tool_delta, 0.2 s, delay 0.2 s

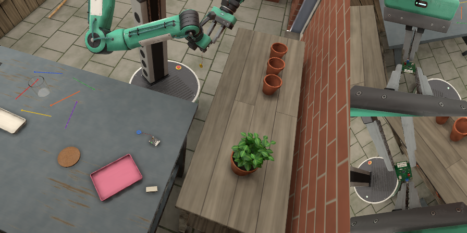R 124 712 825, 34 87 35, 72 0 -70, 3. L 158 688 866, -48 71 -51, -73 0 69, 29. Camera 902, 0 84 55, 100 0 0

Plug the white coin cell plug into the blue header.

R500500500500500500497 L500500500500500500490
